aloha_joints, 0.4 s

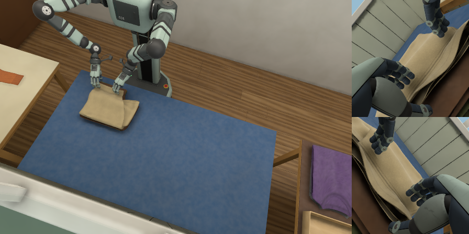R joints 103 26 25 129 -18 65 -58, 438 -93 72, 27 13 -95, 93 24 29, 49, tips 12 8 105, 18 71 105, 3 70 105, -11 71 102. L joints 100 12 43 124 34 68 -11, 436 31 72, 27 -13 -95, -92 25 -30, 50, tips 13 -8 104, 18 -71 105, 4 -70 105, -11 -71 103. Torso joints 771. Base. Camera 1014 499 1175, -42 -6 -91, -30 95 7
[1.750, 0.211, 0.757, 2.171, 0.600, 1.190, -0.192, 0.62, 0.013, -0.008, 0.104, 0.018, -0.071, 0.105, 0.004, -0.070, 0.105, -0.011, -0.071, 0.103, 1.803, 0.449, 0.435, 2.247, -0.309, 1.131, -1.018, 0.61, 0.012, 0.008, 0.105, 0.018, 0.071, 0.105, 0.003, 0.070, 0.105, -0.011, 0.071, 0.102, 0.771, 0.000, 0.000, 0.000]

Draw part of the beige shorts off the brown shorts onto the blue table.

[1.755, 0.106, 0.600, 2.113, 0.387, 1.220, -0.230, 0.62, 0.013, -0.008, 0.104, 0.018, -0.071, 0.105, 0.004, -0.071, 0.105, -0.011, -0.071, 0.103, 1.728, 0.350, 0.313, 2.167, -0.616, 1.145, -1.169, 0.62, 0.013, 0.008, 0.105, 0.018, 0.071, 0.105, 0.003, 0.070, 0.105, -0.011, 0.071, 0.102, 0.771, 0.000, 0.000, 0.000]
